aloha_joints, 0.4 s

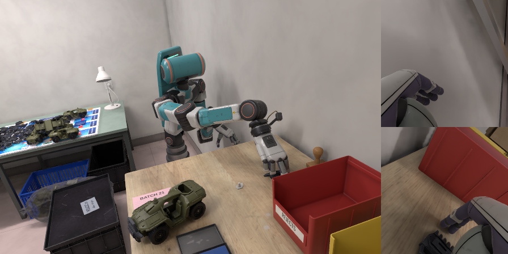R joints 115 40 -79 32 59 -74 40, 770 -524 895, 6 5 -100, 68 -74 0, 69, tips 15 5 122, 24 90 123, 6 90 123, -8 31 78, -18 32 71. L joints 19 -2 -49 140 -29 -115 30, 381 -18 659, 0 0 -100, -100 0 0, 93, tips 15 10 122, 21 -103 119, 4 -105 123, -13 -106 119, -28 -102 98. Torso joints 160. Camera 910 -1238 1403, -48 77 -41, 87 48 -12
[0.334, -0.040, -0.853, 2.441, -0.500, -2.006, 0.526, 1.00, 0.015, 0.010, 0.122, 0.021, -0.103, 0.119, 0.004, -0.105, 0.123, -0.013, -0.106, 0.119, -0.028, -0.102, 0.098, 2.008, 0.691, -1.376, 0.558, 1.025, -1.291, 0.706, 0.75, 0.015, 0.005, 0.122, 0.024, 0.090, 0.123, 0.006, 0.090, 0.123, -0.008, 0.031, 0.078, -0.018, 0.032, 0.071, 0.160]

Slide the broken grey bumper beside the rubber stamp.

[0.334, -0.040, -0.853, 2.440, -0.500, -2.007, 0.525, 1.00, 0.015, 0.010, 0.122, 0.021, -0.103, 0.119, 0.004, -0.105, 0.123, -0.013, -0.106, 0.119, -0.028, -0.102, 0.098, 2.007, 0.689, -1.374, 0.554, 1.025, -1.291, 0.704, 0.56, 0.015, 0.016, 0.122, 0.024, 0.080, 0.123, 0.006, 0.080, 0.123, -0.008, 0.031, 0.077, -0.017, 0.032, 0.071, 0.160]
